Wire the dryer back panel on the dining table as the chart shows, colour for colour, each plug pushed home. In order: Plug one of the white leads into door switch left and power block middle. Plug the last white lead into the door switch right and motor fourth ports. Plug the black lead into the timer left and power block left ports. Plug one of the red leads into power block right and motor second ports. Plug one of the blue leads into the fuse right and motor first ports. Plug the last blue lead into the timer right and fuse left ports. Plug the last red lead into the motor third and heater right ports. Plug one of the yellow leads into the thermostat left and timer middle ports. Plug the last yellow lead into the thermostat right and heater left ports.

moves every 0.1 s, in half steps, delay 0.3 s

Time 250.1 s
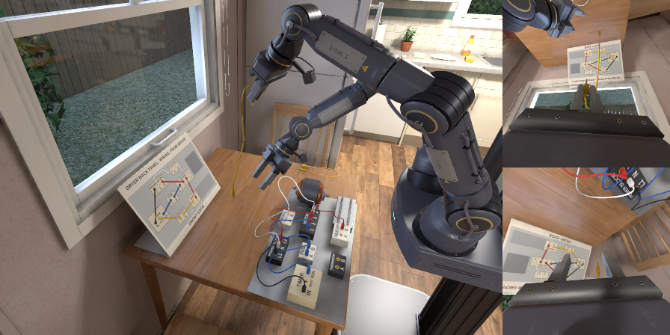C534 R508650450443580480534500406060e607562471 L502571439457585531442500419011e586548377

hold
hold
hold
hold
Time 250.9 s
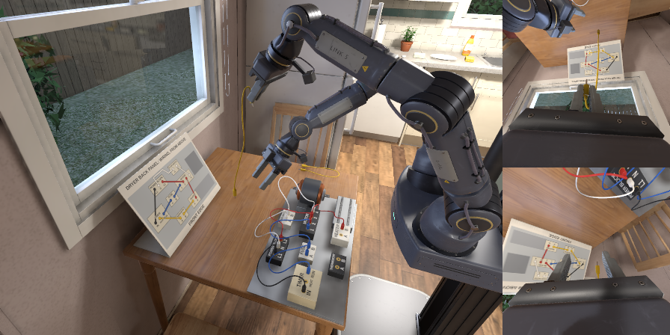C534 R508650450443580480534500406060e607562471 L502571439457585531442500419011e586548377

hold
hold
hold
hold
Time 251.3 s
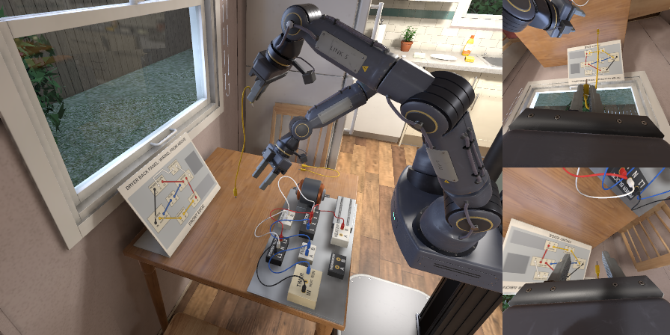C534 R508650450443580480534500406060e607562471 L502571439457585531442500419011e586548377

hold
hold
hold
hold
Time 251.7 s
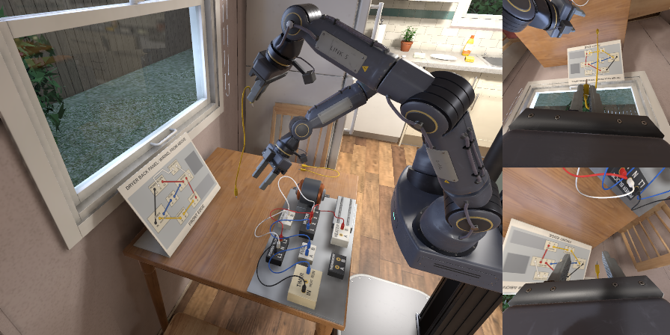C534 R508650450443580480534500406060e607562471 L502571439457585531442500419011e586548377

hold
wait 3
R495498492498500501468
R484498482496500500500
R469498470494500502500
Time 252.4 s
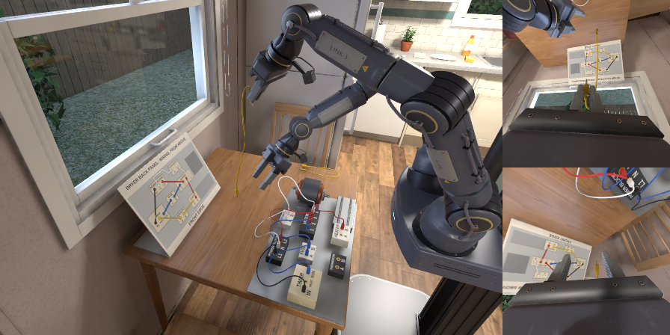C534 R508650450443580480534500406060e607562471 L502571439457585531442500419011e586548377

R459498462494500502500
R459496462494500502500
R461496468494500502500
R463498476
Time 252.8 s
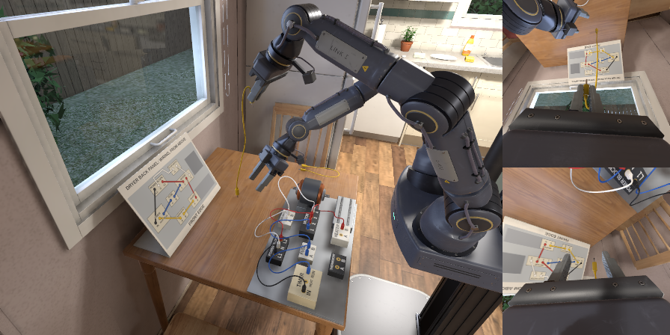C534 R503650446443579478534498406053e605566469 L502571439457585531442500419011e586548377

R469500484
R476500492
R483500496
hold
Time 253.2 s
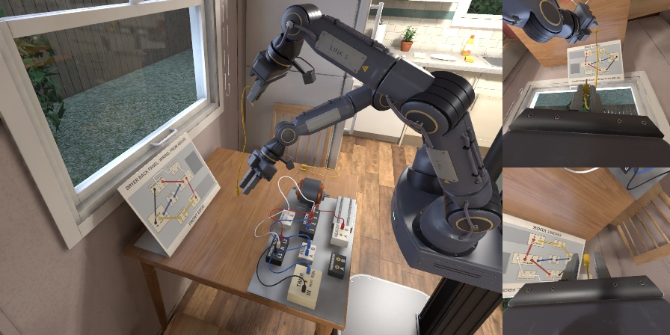C534 R493650438443578475534494406028e599577465 L502571439457585531442500419011e586548377

hold
R503496501
R503496501498500501472
hold
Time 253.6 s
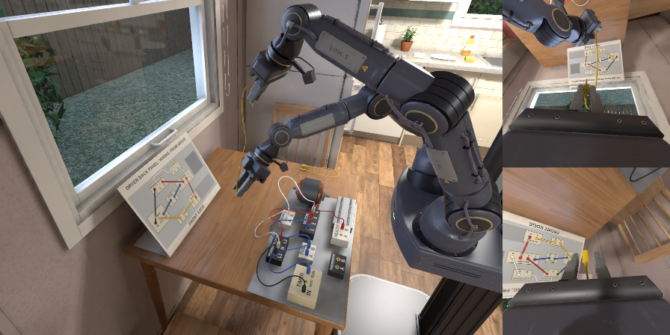C534 R490651437443578475534494406028e597580464 L502571439457585531442500419011e586548377

hold
hold
hold
hold
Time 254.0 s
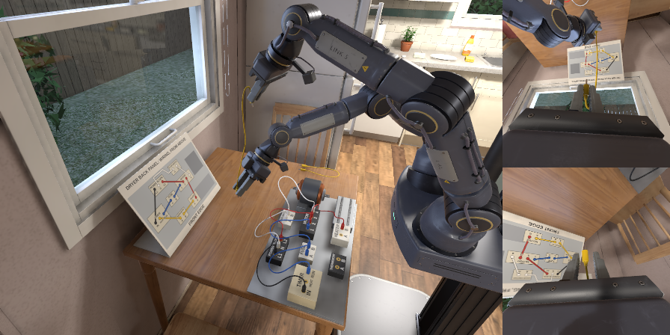C534 R490650437443578474534494406012e597580465 L502571439457585531442500419011e586548377

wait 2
R507500500 L508512483499498503500
R516500495 L513530461499496503500
R539504483501496502500 L518548439499494503500
R562508475501492502500e526454493 L521562425499494503500
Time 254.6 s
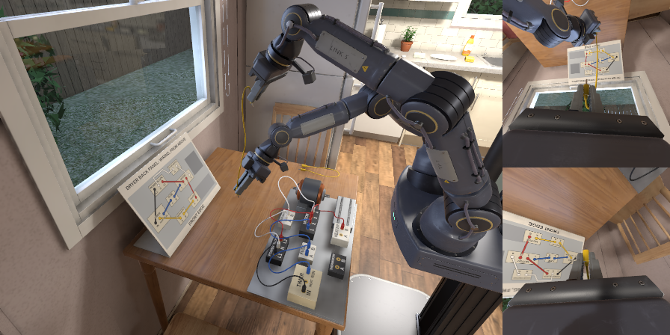C534 R490650437443578474534494406010e597580465 L502572439457585531442500419011e586548377

R581512470499490503500 L523568417498492504500
R586514467499490503500 L524568418498492504500
R589516465501490502500 L525570420498492504500
R589516465501490502500 L525570420499492506500
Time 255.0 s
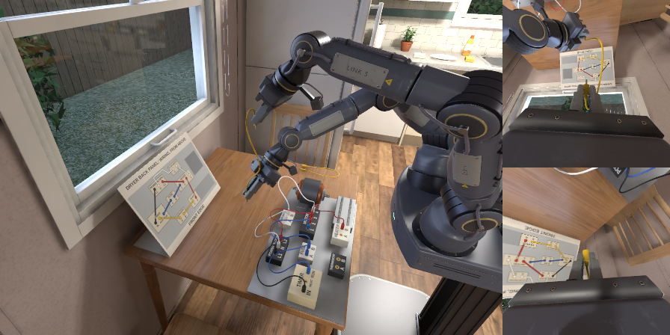C534 R502652431443577472538495408010e603570464 L506586422453584528447498415011e599543363

R592516463501488502500 L528570421499490506500
R591514464501490502500 L531570426498490504500
R589514465499490503500 L536572430498492504500
R591516464499490503500 L541576431498492504500
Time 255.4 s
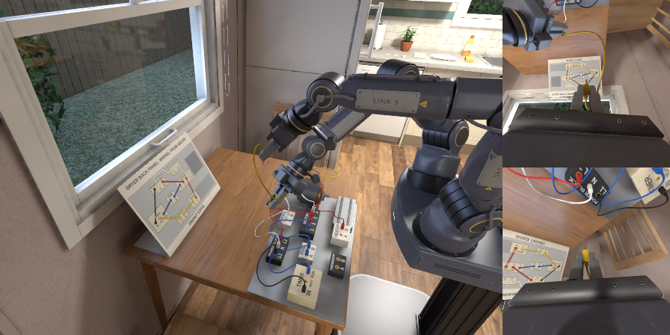C534 R519656424443576468544496410010e608562465 L510600406448582524452495413011e609541358

R591516464499490503500 L547576437498490504500
R591516464502488503500 L551576442498492504500
R591516464502488503500 L555576448500492504500
R586518464499490503500 L558576456500492504500
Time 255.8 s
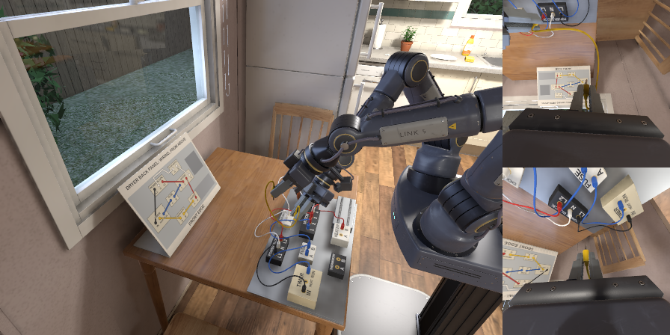C534 R539660416444575464551497414010e614557466 L518617390444581519458493410011e618538357

R578520469499492503500 L557568466499494503500
R568524473499492503500 L554562473501496502500
R555526479500492500500 L547554477503498501500
R540528484500496500500e485516491 L540542484
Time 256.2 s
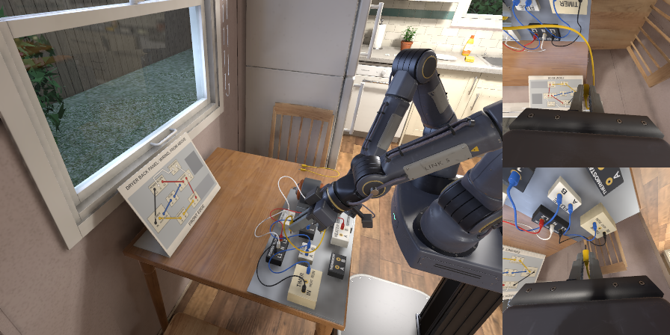C534 R558664408445574460558499419010e617554463 L530634380441579516464491407011e623537357

R525526491e483520492 L533532488504500500500
R522526493500498500500e484520489 L531530490
R522526493e485520488 L530528488503500501500
R520534494e480528484 L536534489504500500500
